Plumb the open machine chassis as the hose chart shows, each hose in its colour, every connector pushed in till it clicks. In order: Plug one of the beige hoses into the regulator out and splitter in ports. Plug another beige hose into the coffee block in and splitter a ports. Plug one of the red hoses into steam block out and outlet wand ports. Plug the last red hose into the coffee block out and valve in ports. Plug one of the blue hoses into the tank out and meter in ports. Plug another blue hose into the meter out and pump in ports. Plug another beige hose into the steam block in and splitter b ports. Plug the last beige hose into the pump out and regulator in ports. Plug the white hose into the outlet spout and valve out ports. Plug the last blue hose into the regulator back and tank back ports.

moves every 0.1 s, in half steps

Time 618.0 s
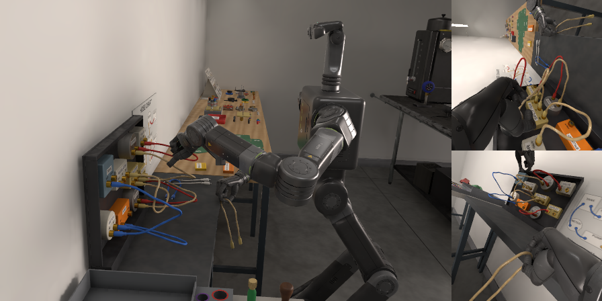C517 R504671629471581449429446455000t516540604i520549607m507545563r490543556l478542551e607646687 L461605557429569514480500402013t518473606i517433607m506457575r490459566l478461559e548587484

hold
hold
R497500500
hold
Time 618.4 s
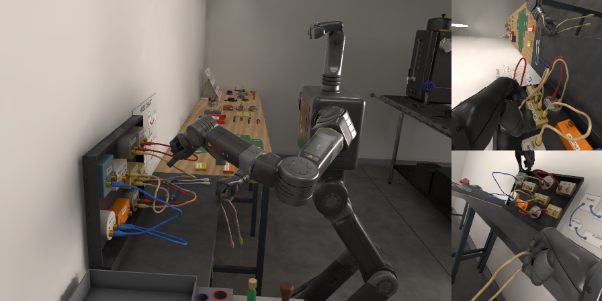C517 R503672629471581449429446455000t516540604i520549607m507545563r490543556l478542551e607646687 L461605557429569514480500402013t518473606i517433607m506457575r490459566l478461559e548587484

hold
hold
hold
hold
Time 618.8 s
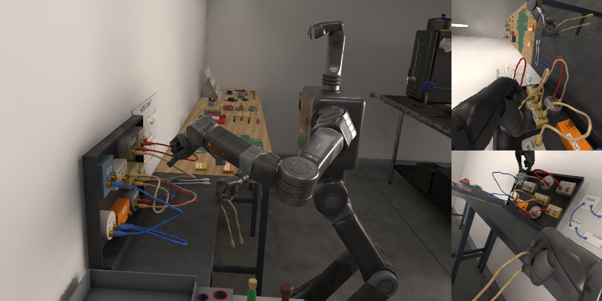C517 R503672629471581449429446455000t516540604i520549607m507545563r490543556l478542551e607646687 L461605557429569514480500402013t518473606i517433607m506457575r490459566l478461559e548587484

R500498503
hold
hold
hold
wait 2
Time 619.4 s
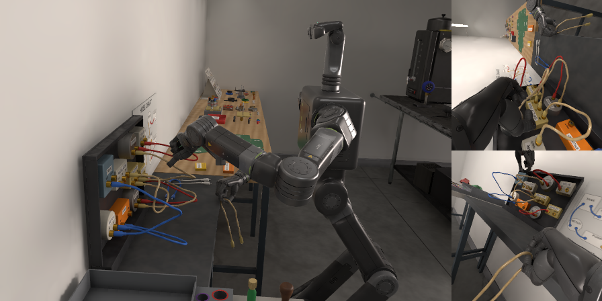C517 R503672629471581449429446455000t516540604i520549607m507545563r490543556l478542551e607646687 L461605557429569514480500402013t518473606i517433607m506457575r490459566l478461559e548587484

hold
hold
hold
hold
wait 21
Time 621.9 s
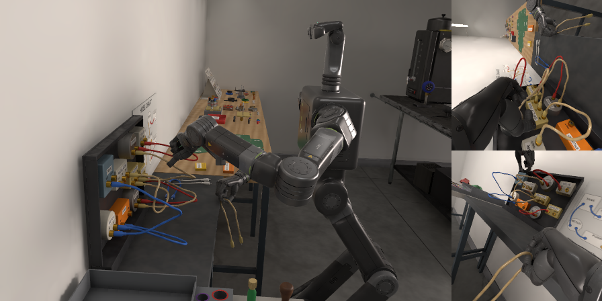C517 R503671629471581449429446455000t516540604i520549607m507545563r490543556l478542551e607646687 L461605557429569514480500402013t518473606i517433607m506457575r490459566l478461559e548587484

R500482500
R503464500502498501500
R503444500504496505500
R503434502507496508500
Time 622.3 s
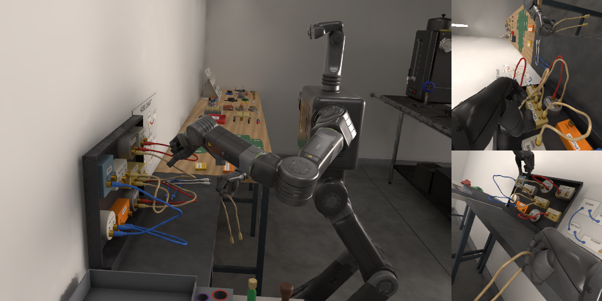C517 R504665629470581449430445454000t516540604i520549607m507545563r490543556l478542551e607646687 L461605557429569514480500402013t518473606i517433607m506457575r490459566l478461559e548587484

R503438502510496510500
R502448501510494510500
R502456501507494510500
R502456501507494510500
